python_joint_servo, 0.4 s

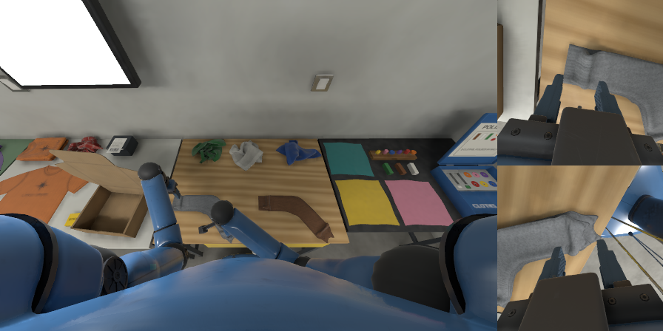R joints -57 2 109 0 -111 113, 277 84 887, 0 -1 -100, -84 -55 0, 47. L joints 24 6 104 0 -110 -21, 430 373 886, 0 0 -100, 6 -100 0, 47. Torso joints 728. Base. Head 0 56. Camera 101 0 1642, 56 0 -83, 0 -100 0
right.servo_j([-0.993, 0.036, 1.902, -0.004, -1.942, 1.980])
right.gripper.move(0.047)
left.servo_j([0.420, 0.100, 1.823, -0.004, -1.923, -0.358])
left.gripper.move(0.047)
torso.move(0.728)
base.move(0.000, 0.000, 0.000)
head.move(0.001, 0.977)

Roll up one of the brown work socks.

right.servo_j([-1.003, 0.039, 1.901, -0.008, -1.946, 1.989])
left.servo_j([0.430, 0.097, 1.829, 0.000, -1.926, -0.367])
base.move(-0.007, 0.008, -0.006)
